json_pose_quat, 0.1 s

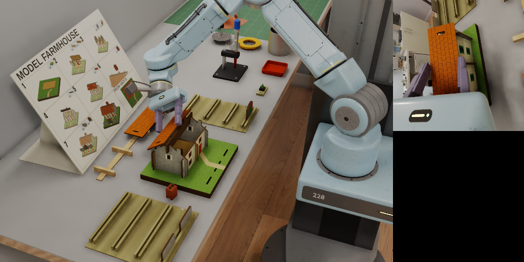R 278 -462 90, 79 35 -50, 0 -82 -57, 56. Base. Camera 1222 25 838, -75 -31 -58, -38 93 0
{"arm": {"position": [0.278, -0.462, 0.090], "rotation": [0.268, -0.857, 0.133, -0.420], "gripper": 0.056}, "base": [0.000, 0.000, 0.000]}

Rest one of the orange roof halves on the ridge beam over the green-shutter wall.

{"arm": {"position": [0.278, -0.462, 0.087], "rotation": [0.267, -0.857, 0.132, -0.421], "gripper": 0.047}}
